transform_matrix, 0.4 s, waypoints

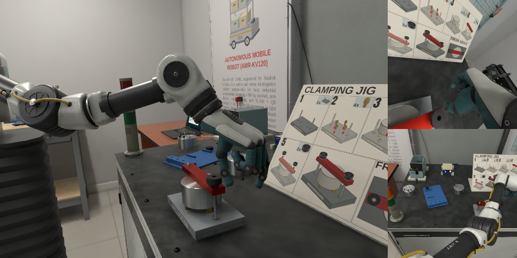R 503 -719 92, 1 0 -100, 71 -70 0, 23, tips 15 20 125, 15 73 126, 6 43 74, -10 41 66, -21 39 60. Base. Camera 221 -1089 282, 44 88 -19, 89 -46 -6
matrix: 0.700 0.714 0.005 0.503 0.714 -0.700 -0.001 -0.719 0.003 0.005 -1.000 0.092; gripper: 0.023; thumb: 0.015 0.020 0.125; index: 0.015 0.073 0.126; middle: 0.006 0.043 0.074; ring: -0.010 0.041 0.066; little: -0.021 0.039 0.060
base: 0.000 0.000 0.000

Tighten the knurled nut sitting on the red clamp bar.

matrix: 0.693 0.720 -0.008 0.486 0.720 -0.693 -0.003 -0.710 -0.008 -0.003 -1.000 0.092; thumb: 0.016 0.020 0.125; middle: 0.006 0.043 0.075
base: 0.000 0.000 0.001
